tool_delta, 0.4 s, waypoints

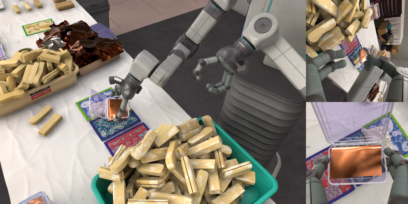R -145 736 677, -51 86 -7, -14 0 99, 114, tips 0 -67 146, 12 64 147, -12 64 147. L 160 535 587, -69 67 -26, -71 -71 4, 40, tips 0 29 130, 12 -28 131, -12 -28 131. Camera 1641, 0 72 69, 100 -1 0

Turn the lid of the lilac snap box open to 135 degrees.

R575467547499500503485t500514502i500488502m500488502 L501499498500500500499t500501500i500500500m500499500
